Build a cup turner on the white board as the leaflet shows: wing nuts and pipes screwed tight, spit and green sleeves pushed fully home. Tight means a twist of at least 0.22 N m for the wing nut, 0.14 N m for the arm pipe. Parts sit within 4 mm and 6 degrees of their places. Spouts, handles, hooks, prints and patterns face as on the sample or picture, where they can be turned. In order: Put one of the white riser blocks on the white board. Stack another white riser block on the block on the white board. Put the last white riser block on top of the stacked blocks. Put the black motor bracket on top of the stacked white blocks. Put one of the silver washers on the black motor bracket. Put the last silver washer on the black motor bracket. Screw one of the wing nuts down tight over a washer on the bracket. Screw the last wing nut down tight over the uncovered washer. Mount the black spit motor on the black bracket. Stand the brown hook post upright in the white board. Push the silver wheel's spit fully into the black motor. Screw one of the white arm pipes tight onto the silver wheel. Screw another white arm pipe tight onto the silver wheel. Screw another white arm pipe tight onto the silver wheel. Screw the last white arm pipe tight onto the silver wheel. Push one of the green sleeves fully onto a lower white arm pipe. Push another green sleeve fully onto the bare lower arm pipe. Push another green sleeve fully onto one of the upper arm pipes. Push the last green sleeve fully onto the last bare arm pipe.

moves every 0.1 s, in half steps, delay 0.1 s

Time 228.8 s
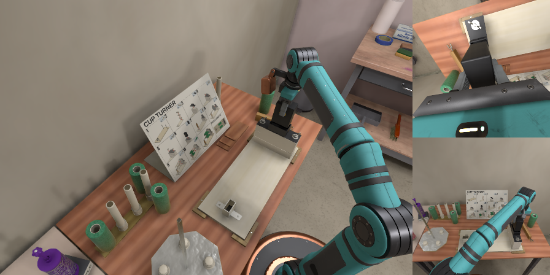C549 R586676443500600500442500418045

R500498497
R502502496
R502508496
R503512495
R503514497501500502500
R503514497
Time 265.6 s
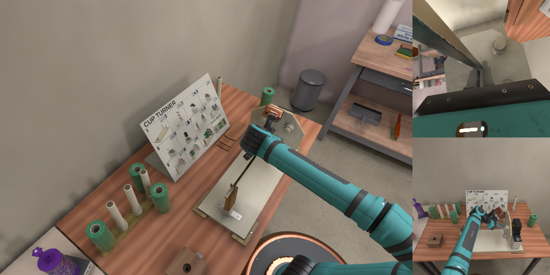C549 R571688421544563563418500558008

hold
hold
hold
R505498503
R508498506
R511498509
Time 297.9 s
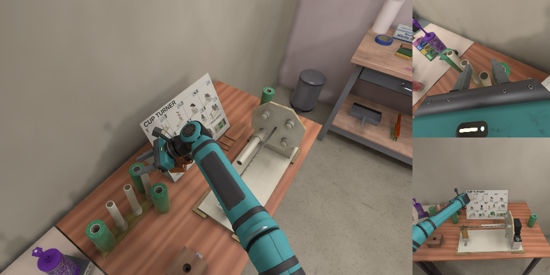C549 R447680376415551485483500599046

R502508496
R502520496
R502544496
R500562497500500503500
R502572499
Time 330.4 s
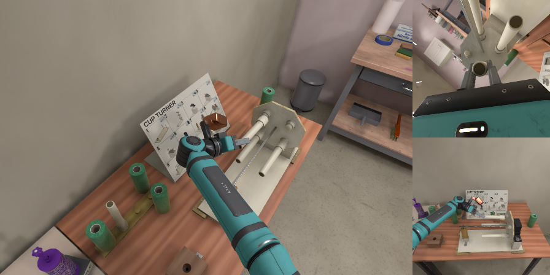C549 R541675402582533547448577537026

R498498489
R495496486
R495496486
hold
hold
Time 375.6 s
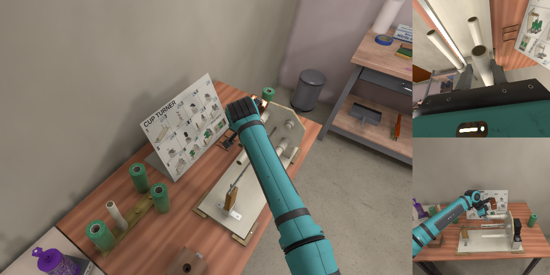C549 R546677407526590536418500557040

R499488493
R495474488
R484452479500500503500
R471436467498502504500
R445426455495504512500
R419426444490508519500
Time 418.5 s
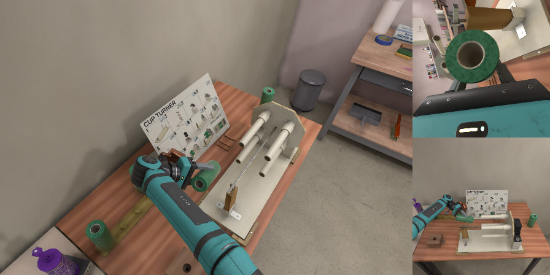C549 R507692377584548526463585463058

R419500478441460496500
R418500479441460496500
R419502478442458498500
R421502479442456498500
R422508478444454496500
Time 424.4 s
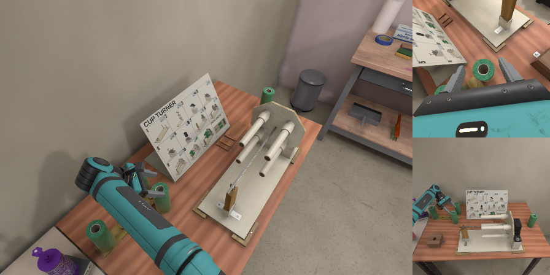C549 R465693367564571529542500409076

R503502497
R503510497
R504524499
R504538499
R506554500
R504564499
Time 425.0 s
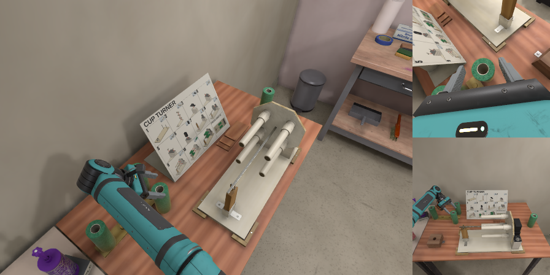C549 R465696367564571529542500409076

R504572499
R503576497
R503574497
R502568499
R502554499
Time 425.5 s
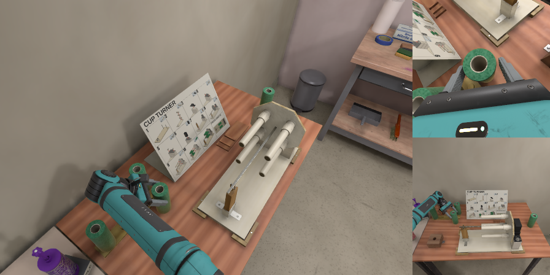C549 R466711368565570529541500409076

R500540497501500502497
R500526497
R500514497501500502497
hold
R502502499500500500497
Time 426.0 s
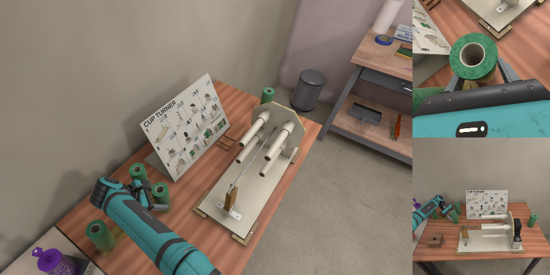C549 R466719368564571530542500409070

hold
R503498497500500500497
hold
R502496496500500500497
hold
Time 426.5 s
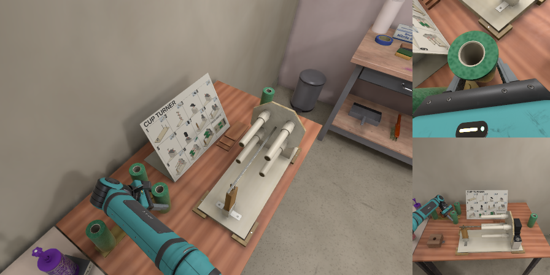C549 R466720368564571529541500409065

R500498497500500500497
hold
R502496499500500500497
hold
hold
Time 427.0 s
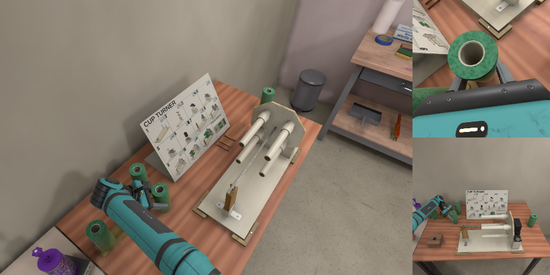C549 R466720368564571529542500409057

R500496497500500500497
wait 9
R502498499500500500497
R502498499500500500496
R502498499500500500509
hold
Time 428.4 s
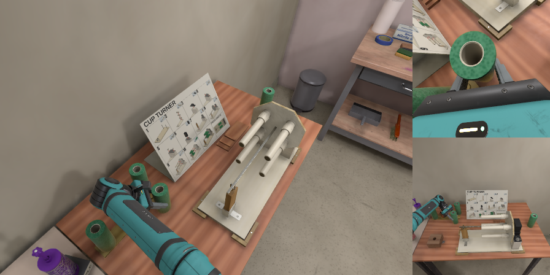C549 R466720368564571529542500409053

hold
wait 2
R502490499
R502482499
R500466497
R502454496
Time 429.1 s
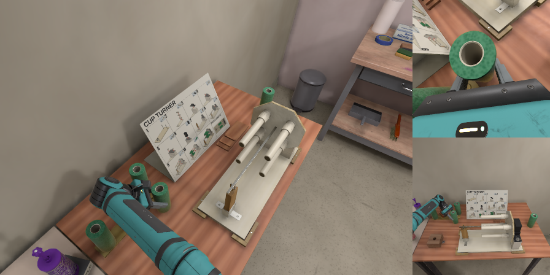C549 R466719368564571529541500409054

R502444496
R502442499
R502450499
R502462499
hold
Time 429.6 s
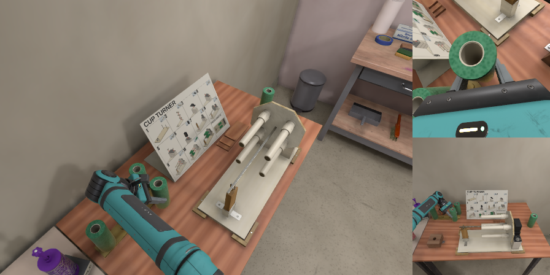C549 R466710368564571529542500409054

hold
hold
hold
R510486499508508501500
R521474500518520503496
R545454503538540504509
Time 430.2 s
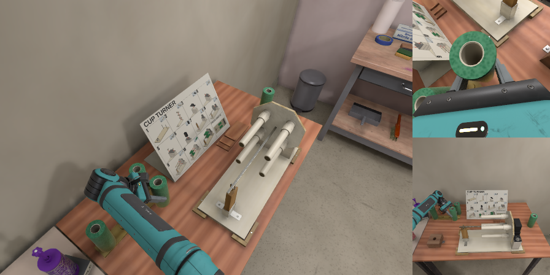C549 R466708368565570529541500409054

R566440506555556508500
R585432508570568507500
R597434510580574509500
R607450512586576507509
R615464513592576507500
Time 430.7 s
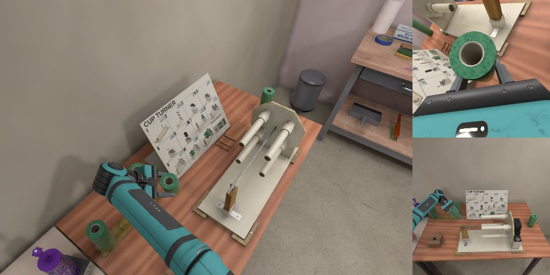C549 R478697369572563528505536407054

R624478514594572507500
R627488514596570506500
R627500514599566506500
R624510514600562505500
R617522515599556503500
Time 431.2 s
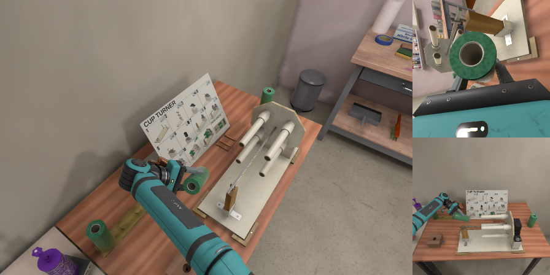C549 R502693373583550525464582455055

R607530515595550502500
R591528519576540502500
R572524524557528501500
R550514523533516501500
R531506520
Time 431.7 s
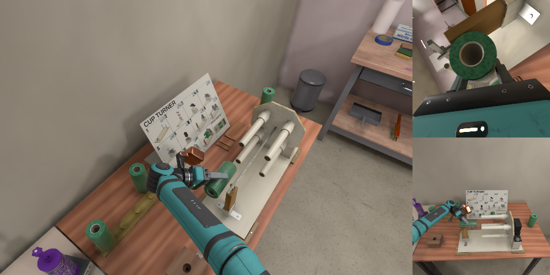C549 R523698377590537522458588521055

hold
hold
hold
hold
R504498502
R507498505
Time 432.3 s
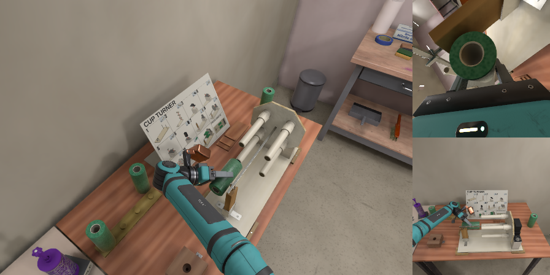C549 R526699379591536522459587529055

R511498509
R515498511
R515498514
R513498512
R509498508
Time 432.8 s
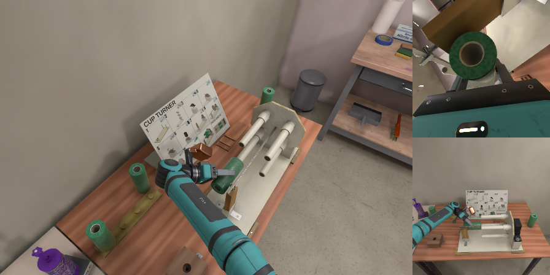C549 R528699382591536522459587528055

R507498505
R504496502
hold
hold
hold
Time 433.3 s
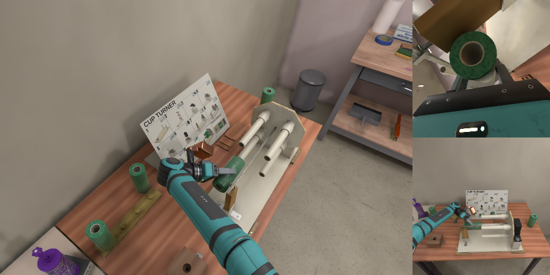C549 R529699383591536522459587529055

R503498500501500502492
R505498503
R507496505
R508496506
hold
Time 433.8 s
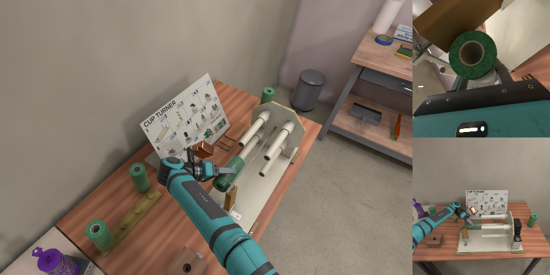C549 R529699383591536522459586529054

hold
hold
R506498500
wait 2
R507498502
R510498505502500499500
R509498508
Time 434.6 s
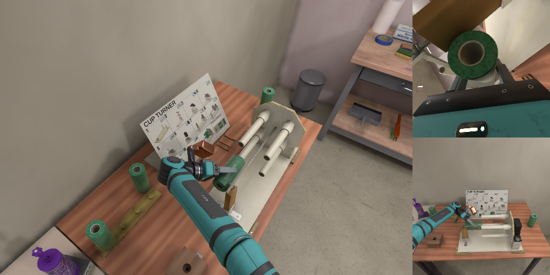C549 R530699384591536522459586529057

R511496509
hold
R510496505502498499500
hold
hold
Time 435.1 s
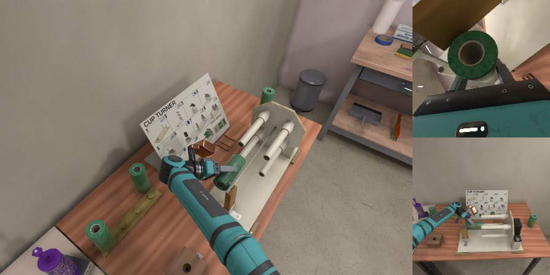C549 R530699385591536522459586529058

hold
R511498509
R519498518
R529498533
R537498545
R542498551
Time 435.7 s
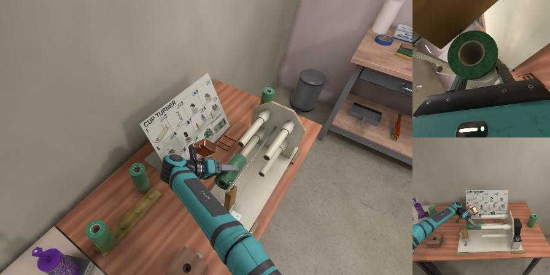C549 R532699387591536522459586529058

R545498554
R545496557
R545496557
R546498558
R547498557
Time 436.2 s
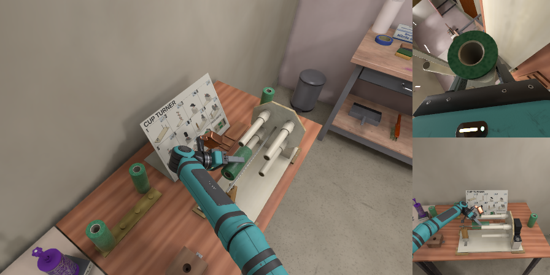C549 R539699397591536522459586529058

R547498557
R547498557500498500500
R543498555
R542498551
R534498542
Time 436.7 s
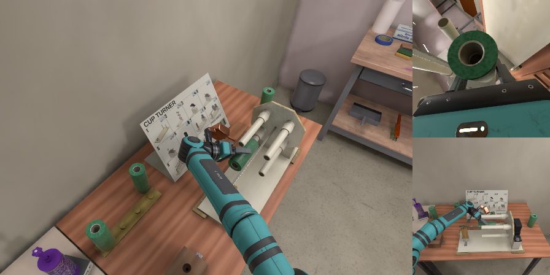C549 R546699407591536521459586529058

R530498535
R522498526
R519498518
R513498512
hold
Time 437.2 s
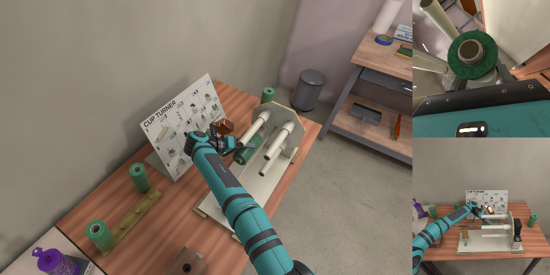C549 R550699413591536521459586529058

hold
R508498503
R506498500
R504498499
R503498497
R503498497
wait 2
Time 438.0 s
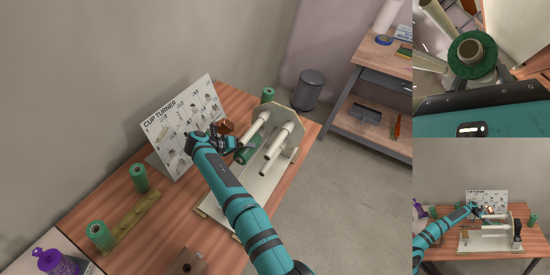C549 R551699413591536521459587529058

R503498497500498500515
hold
hold
R500496497
hold
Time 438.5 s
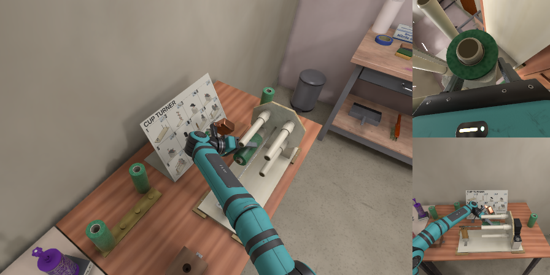C549 R551700413591536522459587529073

hold
hold
R492494497
R479488492
R457480487
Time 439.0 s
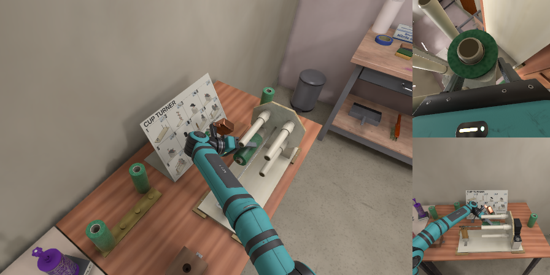C549 R550699413591536522459587529073

R435472480
R415466471500502506500
R402464461498504513500
R389464443495508528500
R378464429493512543504
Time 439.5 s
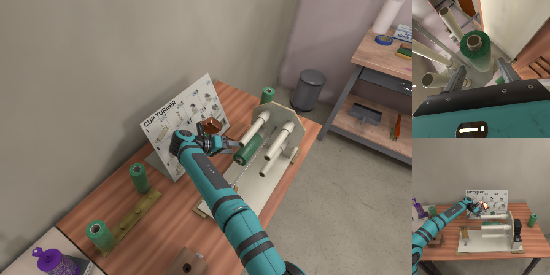C549 R535694409590539521456585528073

R368466414491516556500
R359470403486520566500
R352476396481524575500
R348484391476528582500
R344490389469534589500
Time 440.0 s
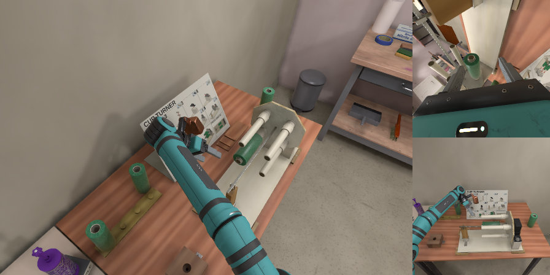C549 R511689394572569509432568529077

R339494386462538592500
R337494385453542595500
R336490383446544593500
R336486383438544590500
R336482383431542585500
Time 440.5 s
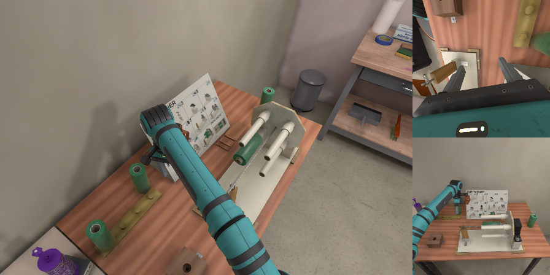C549 R476689369512595471411523539077

R337480385428540579500
R341478389429536571500
R347484392440528556500
R352494396453520541500
R360508399471512525500
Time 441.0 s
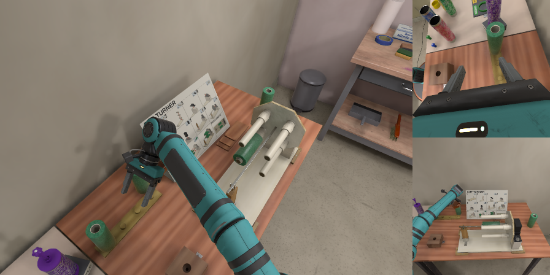C549 R444686347460567437416502555077

R369518405
R386522416
R405522432
R434516449
R458510468
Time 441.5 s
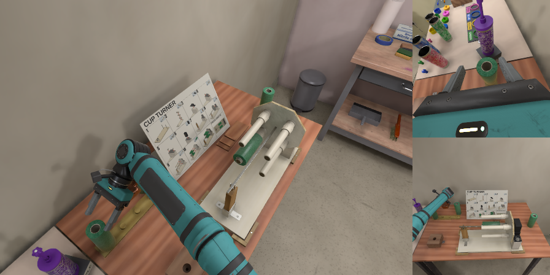C549 R422689332453558433418501557077

R478504482
hold
hold
hold
hold
R502502499
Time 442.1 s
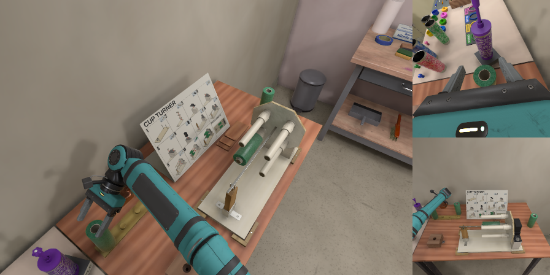C549 R416691328453557433418501558077

R502510499
R502524499
R500538497
R500554497
R500566497
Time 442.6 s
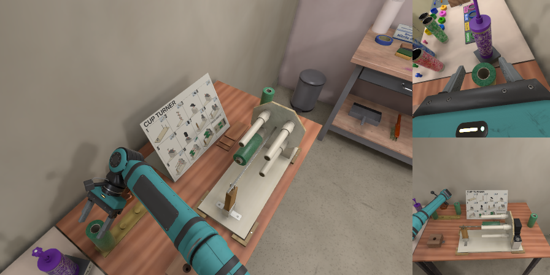C549 R416695328453557433419501558077

R502574496
R503578497501502502500
R502574499
R502568499
R502556499500500500500
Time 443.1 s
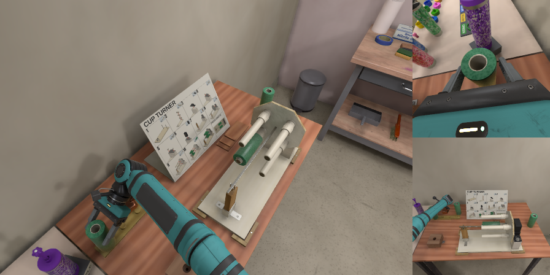C549 R416710328452557434419500559077

R500542497500500500497
R502526496
R502514496
R503506497500500500497
hold
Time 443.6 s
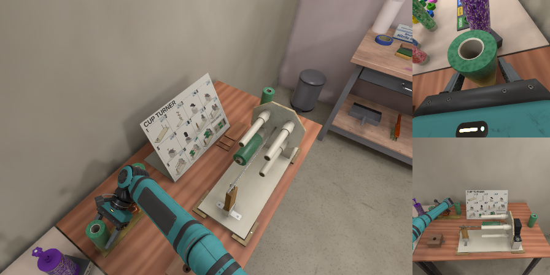C549 R416718328452557433419500559070

R502498499500500500497
hold
R500496497502500499497
hold
R500498497500500500497
